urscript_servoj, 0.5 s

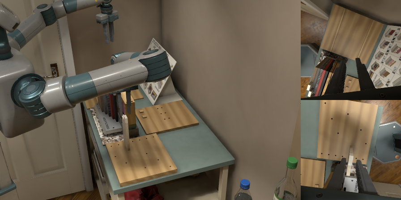R joints 109 37 -115 126 -85 71 15, 483 -160 242, 0 0 -100, -94 35 0, 26. L joints 102 36 -92 59 -85 99 -58, 753 365 373, 0 0 -100, 99 16 0, 26. Torso joints 836. Base. Camera -294 -1380 1146, 52 69 -51, 78 -62 -4
servoj([1.9110, 0.6493, -1.9996, 2.1960, -1.4759, 1.2389, 0.2584]) # right
rq_move(202) # right
servoj([1.7780, 0.6262, -1.5971, 1.0217, -1.4777, 1.7365, -1.0136]) # left
rq_move(203) # left
set_torso([0.836])
set_base([0.000, 0.000, 0.0000])

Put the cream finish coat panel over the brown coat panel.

servoj([1.8706, 0.6451, -2.0180, 2.1939, -1.5269, 1.2195, 0.2642]) # right
servoj([1.7779, 0.6257, -1.5971, 1.0209, -1.4777, 1.7366, -1.0141]) # left
set_base([0.000, 0.000, 0.0004])
